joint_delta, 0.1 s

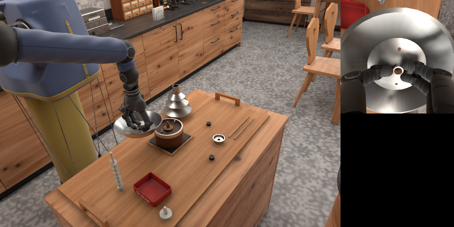R joints 108 31 -116 121 -68 4 5, 638 -107 165, 1 1 -100, -99 15 -1, 17, tips 0 -21 158, 15 19 161, -15 18 161. Torso joints 716. Base. Camera 1296 -821 863, -47 69 -55, 85 51 -8

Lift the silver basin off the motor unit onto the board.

R485537476525508462482485t500517490i500483489m500483490 B500500500
